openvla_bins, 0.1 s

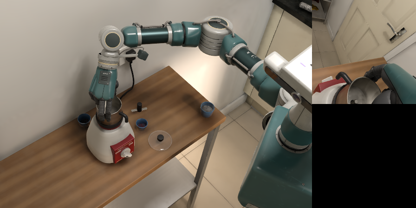R -147 8 1253, -5 60 80, -19 78 -60, 72, tips 16 5 124, 23 92 125, 6 92 125, -10 43 56, -22 42 51. Base. Camera 2074, 6 -62 -78

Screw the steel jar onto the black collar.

128 128 128 126 150 157 151 128 128 128 128 128 128 128 128 128 128 128 128 128 128 128 128 128 128
